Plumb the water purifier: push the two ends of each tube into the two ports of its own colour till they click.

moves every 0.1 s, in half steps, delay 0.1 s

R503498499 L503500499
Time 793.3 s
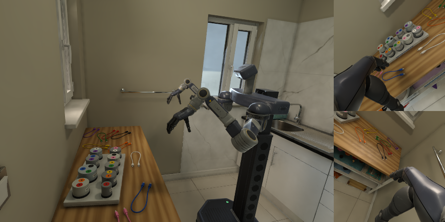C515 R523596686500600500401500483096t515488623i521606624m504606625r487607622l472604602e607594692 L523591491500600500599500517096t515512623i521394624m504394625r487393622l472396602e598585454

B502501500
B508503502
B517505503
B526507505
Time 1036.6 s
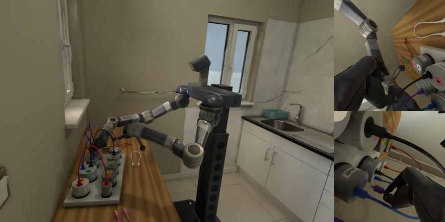C515 R397631498430538439566502425000t515538624i517551625m507545563r490543556l478542551e469609601 L437615513416547529467500405015t517475607i517432608m507456574r490460566l479461559e537601441

hold
R502496501
Re497502498 Le495500497
R503496502e493510500 L502496501e493504496
Re492514502 Le491510495
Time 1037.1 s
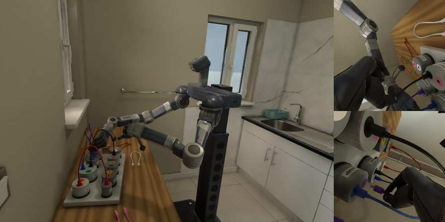C515 R397631498430538439566502425000t515538624i517551625m507545563r490543556l478542551e469609601 L437615513416547529468500405015t517475607i517432608m507456574r490460566l479461559e537601441

Re492516502 L502496504e490512497
Re490518501 Le491514495
Re490520501 Le490516497
Re490520501 L502498501e490516497
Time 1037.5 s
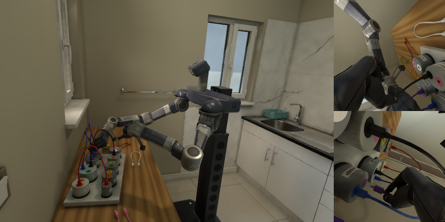C515 R397631498430538439566502425000t515538624i517551625m507545563r490543556l478542551e467613603 L437615513416547529467500405015t517475607i517432608m507456574r490460566l479461559e536604440

Re490518501 Le490516497
Re491518499 Le490516497
Re492514498 Le492514498
R502498501e494512499 L502500501e493512500
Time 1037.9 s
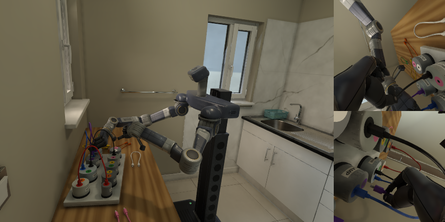C515 R397631498430538439566502425000t515538624i517551625m507545563r490543556l478542551e465617604 L437615513416547529467500405015t517475607i517432608m507456574r490460566l479461559e535607439

Re495508497 Le495508501
hold
hold
R503500502
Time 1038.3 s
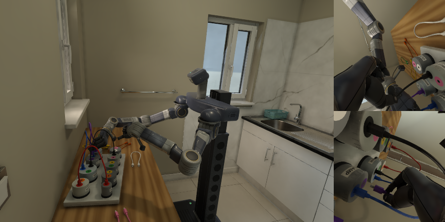C515 R397631498430538439566502425000t515538624i517551625m507545563r490543556l478542551e464619605 L437615513416547529467500405015t517475607i517432608m507456574r490460566l479461559e534608438

hold
hold
hold
R502502504495492501500
R501506505491482504500
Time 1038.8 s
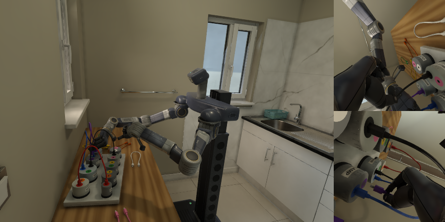C515 R397631498430538439566502425000t515538624i517551625m507545563r490543556l478542551e464619605 L437615513416547529467500405015t517475607i517432608m507456574r490460566l479461559e534608438

R500510507490476506500
R500510507487474506500
R501512505488480505500
R502512504494488503500
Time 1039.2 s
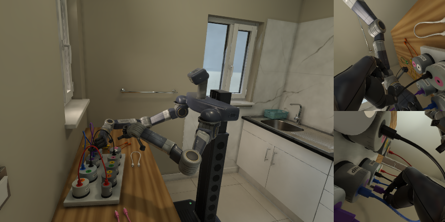C515 R397633499440530426577499437000t515538624i517551625m507545563r490543556l478542551e465622600 L437615513416547529468500405015t517475607i517432608m507456574r490460566l479461559e534609438

hold
hold
R502500501
hold
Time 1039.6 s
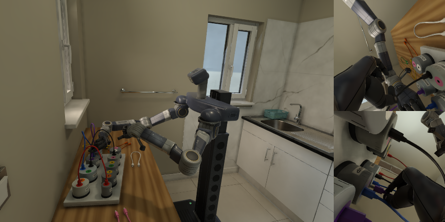C515 R397634499443527422581499441000t515538624i517551625m507545563r490543556l478542551e466622598 L437615513416547529467500405015t517475607i517432608m507456574r490460566l479461559e534609438

hold
hold
R501500503 L501498503
R500500507 L500498507 B500500502
R499498513500502500500 L498498511500502500500 B500500504
